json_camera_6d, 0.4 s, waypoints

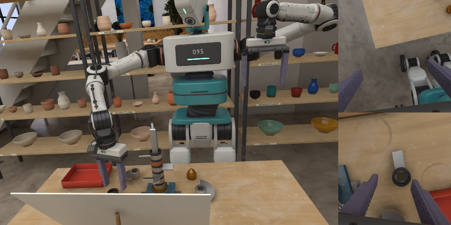R -201 266 836, 8 93 35, -93 -6 37, 66. L 365 -119 880, 8 93 35, -99 3 16, 128. Base. Camera 587, -8 -93 -35
{"right": {"position": [-0.201, 0.266, 0.836], "rotation": [-0.371, 0.354, -0.859, -0.925, -0.060, 0.375], "gripper": 0.066}, "left": {"position": [0.365, -0.119, 0.880], "rotation": [-0.135, 0.360, -0.923, -0.987, 0.028, 0.156], "gripper": 0.128}, "base": [0.000, 0.000, 0.000]}

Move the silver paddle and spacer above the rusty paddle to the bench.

{"right": {"position": [-0.152, 0.191, 0.797], "rotation": [-0.696, 0.308, -0.648, -0.713, -0.191, 0.675], "gripper": 0.066}, "left": {"position": [0.365, -0.119, 0.880], "rotation": [-0.135, 0.360, -0.923, -0.987, 0.028, 0.156], "gripper": 0.128}, "base": [0.000, 0.000, 0.000]}
